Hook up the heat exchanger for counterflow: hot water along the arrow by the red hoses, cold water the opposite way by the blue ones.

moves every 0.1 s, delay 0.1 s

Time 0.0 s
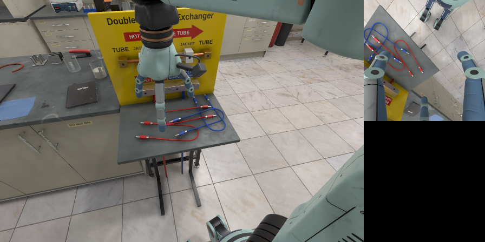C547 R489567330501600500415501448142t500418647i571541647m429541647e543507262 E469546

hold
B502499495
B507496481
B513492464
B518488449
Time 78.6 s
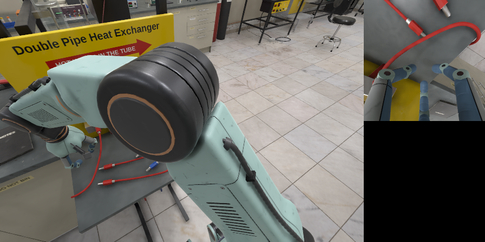C547 R414620325491597521414503450038t500472647i523513646m476513646e495528284 E469546

hold
hold
hold
hold
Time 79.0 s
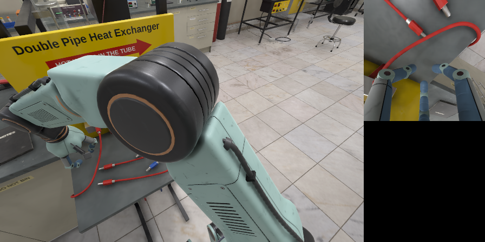C547 R414620325491597520414503450038t500472647i523513646m476513646e495528284 E469546

hold
hold
hold
hold
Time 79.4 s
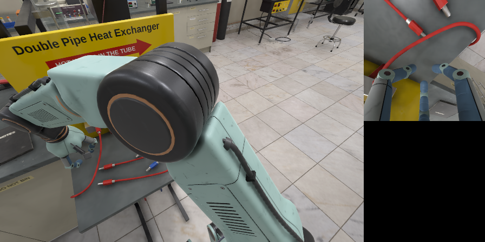C547 R414620325491597520414503450038t500472647i523513646m476513646e495528284 E469546

hold
hold
hold
hold
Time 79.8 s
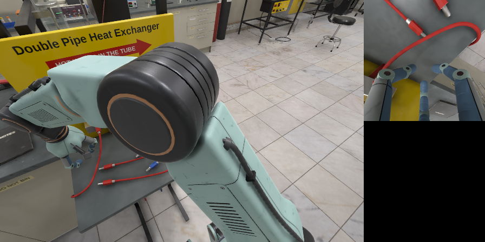C547 R414620325491597520414503450038t500472647i523513646m476513646e495528284 E469546

hold
hold
hold
hold
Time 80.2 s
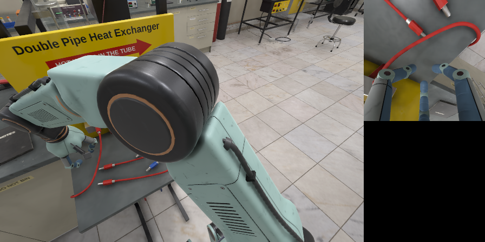C547 R414620325491597520414503450038t500472647i523513646m476513646e495528284 E469546

hold
hold
hold
hold
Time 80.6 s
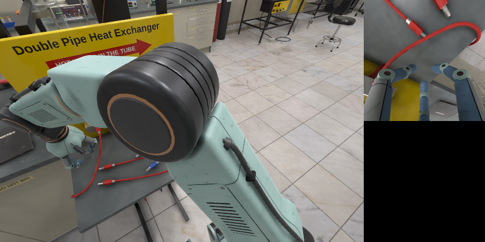C547 R414620325491597520414503450038t500472647i523513646m476513646e495528284 E469546

hold
hold
hold
hold
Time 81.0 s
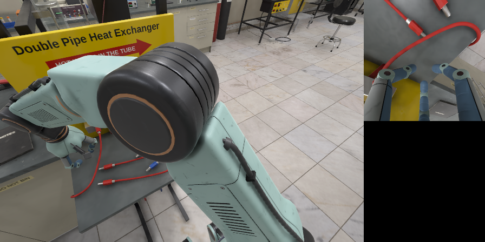C547 R414620325491597520414503450038t500472647i523513646m476513646e495528284 E469546

B500502500
B499506500
B497511500
B496516500
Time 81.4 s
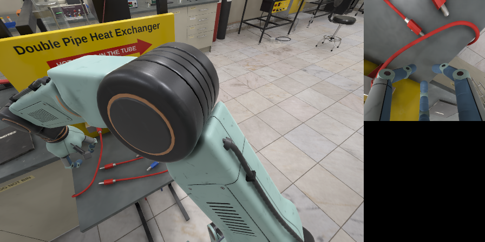C547 R413620324491598520414503450038t500472647i523513646m476513646e495528283 E469546

B495521501
B494525501
B493528501
B492532500
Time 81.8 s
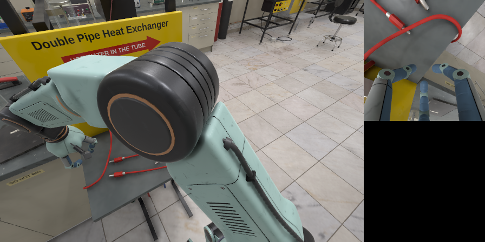C547 R413620325491598520414503450038t500472647i523513646m476513646e495527283 E469546

B491534500
B491536501
B491536501
B491537501
